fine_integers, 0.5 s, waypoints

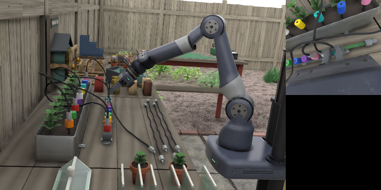R 617 -193 89, 71 1 -70, 0 -100 -2, 15. Base. Camera 626 1259 472, -11 -96 -26, -99 9 7
61709,-19282,8887,-28821,136,-11999,1519,0,0,0

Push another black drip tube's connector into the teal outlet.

61662,-19270,7855,-28857,140,-11894,10,-4,-14,0
